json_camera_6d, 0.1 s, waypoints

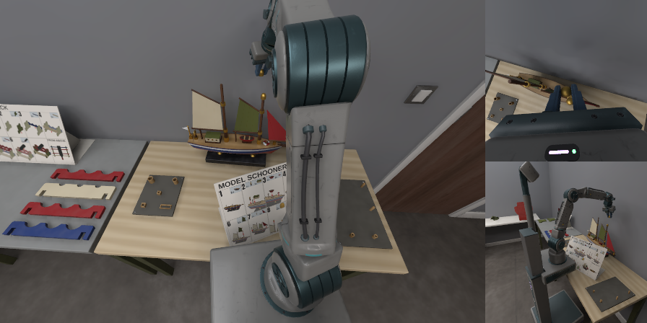R 68 -329 691, -15 18 97, 95 -24 19, 20. Base. Head -7 51. Camera 800, 0 -63 -78
{"arm": {"position": [0.068, -0.329, 0.691], "rotation": [-0.265, -0.955, 0.134, 0.953, -0.237, 0.191], "gripper": 0.020}, "base": [0.000, 0.000, 0.000], "head": [-0.129, 0.889]}

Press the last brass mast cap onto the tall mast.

{"arm": {"position": [-0.011, -0.318, 0.683], "rotation": [-0.294, -0.947, 0.128, 0.941, -0.263, 0.211], "gripper": 0.000}, "base": [0.000, 0.000, 0.000], "head": [-0.129, 0.887]}
